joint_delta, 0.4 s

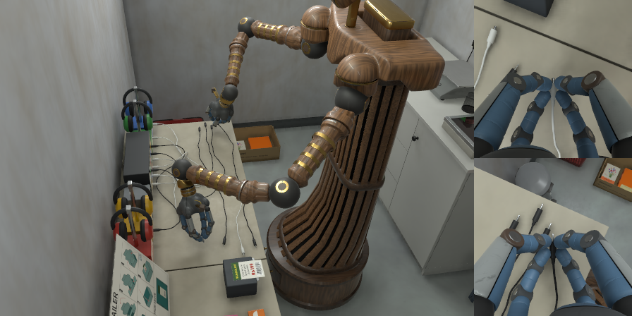R joints 60 86 -124 127 46 -90 -82, 540 -394 63, 21 -46 -86, -90 26 -36, 15, tips 0 -17 177, 15 0 176, 2 18 178, -18 -1 178. L joints 46 65 -90 84 49 -112 -77, 690 413 63, -18 46 -87, 42 83 36, 15, tips 0 17 177, 15 0 176, 2 -17 178, -18 2 178. Torso joints 416. Base. Camera 723 1539 1381, -12 -76 -63, -99 15 1

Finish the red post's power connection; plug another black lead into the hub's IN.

R468523490500460569399498t500500500i500500500m498498499r502501499 L494508489511604467700498t500500499i500500500m498502498r502498498 B500500500
